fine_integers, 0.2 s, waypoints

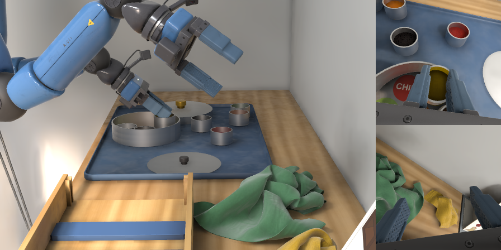R 627 -397 281, 78 -26 -57, 29 -66 69, 94. L 517 106 78, 77 -3 -63, -4 -100 0, 27. Camera 546 -1460 491, 2 96 -27, 100 -2 -2
62724,-39694,28065,22294,8016,9797,9400,51652,10602,7787,28234,-564,13345,2747

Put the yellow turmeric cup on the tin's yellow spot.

62726,-39710,28081,22292,8015,9800,9400,51633,10179,6150,28223,-567,13343,2993
